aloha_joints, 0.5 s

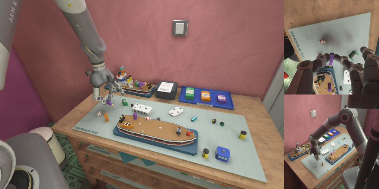R joints -23 31 19 109 -28 48 26, 461 324 96, 1 0 -100, 97 23 1, 8, tips 0 -16 175, 30 96 176, 0 16 177, -30 97 176. Torso joints 702. Base. Camera 191 -269 505, 56 64 -53, 73 -68 -5
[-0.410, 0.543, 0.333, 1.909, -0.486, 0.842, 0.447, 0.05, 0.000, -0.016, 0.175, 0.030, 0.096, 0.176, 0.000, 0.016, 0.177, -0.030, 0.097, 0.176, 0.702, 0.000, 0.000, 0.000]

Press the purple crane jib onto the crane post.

[-0.463, 0.464, 0.183, 1.950, -0.368, 0.854, 0.925, 0.00, 0.000, 0.012, 0.160, 0.030, 0.095, 0.176, 0.000, -0.028, 0.150, -0.030, 0.097, 0.176, 0.702, 0.000, 0.000, 0.000]
